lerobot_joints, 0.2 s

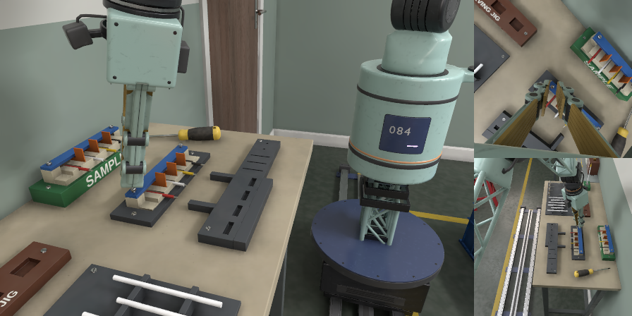R joints 29 45 90 -20 41 -140, 774 -500 79, -1 -25 -97, -82 -56 15, 17. Torso joints 66. Base. Camera 1170 -202 336, -85 -27 -46, -29 96 -2
{"j1.pos": 29.1, "j2.pos": 44.7, "j3.pos": 89.7, "j4.pos": -19.6, "j5.pos": 40.8, "j6.pos": -139.8, "grip.pos": 10, "t1.pos": 66.2, "forward.pos": 0.0, "left.pos": 0.0, "turn_left.pos": 0.0}

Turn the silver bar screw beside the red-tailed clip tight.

{"j1.pos": 32.5, "j2.pos": 46.5, "j3.pos": 84.9, "j4.pos": -5.7, "j5.pos": 46.5, "j6.pos": -158.7, "grip.pos": 10, "t1.pos": 66.2, "forward.pos": 0.0, "left.pos": 0.0, "turn_left.pos": 0.0}
